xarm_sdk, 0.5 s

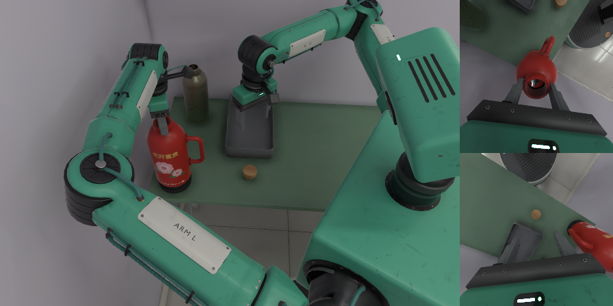R 459 -197 275, 0 1 -100, 36 93 1, 72. L 659 -46 273, 0 0 -100, -75 66 0, 53. Base. Camera 113 408 957, 37 -53 -77, -82 -57 -1
right.set_servo_cartesian([459.1, -197.5, 275.4, 179.6, -0.1, 158.9])
right.set_gripper_position(558)
left.set_servo_cartesian([658.8, -45.6, 273.1, 179.9, -0.2, -131.7])
left.set_gripper_position(412)
base.move(0.0, 0.0, 0.0)

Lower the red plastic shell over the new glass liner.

right.set_servo_cartesian([459.2, -197.2, 275.4, 179.7, -0.1, 158.9])
left.set_servo_cartesian([661.4, -44.7, 269.9, 179.9, -0.3, -131.6])
left.set_gripper_position(313)
base.move(0.1, 0.0, 0.0)
